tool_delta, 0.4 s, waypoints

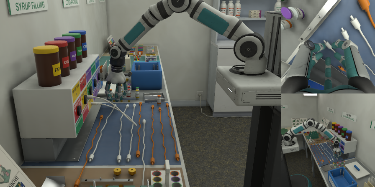R -148 518 1435, -11 99 2, -17 0 -99, 37, tips 0 -26 146, 28 -9 147, 16 22 146, -16 22 146, -24 -8 147. Base. Camera 1375, -1 33 94, 100 2 0

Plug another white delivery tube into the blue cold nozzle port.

R497500485503512480494t500502500i496501500m499498500r501498501l501500500 B500500500
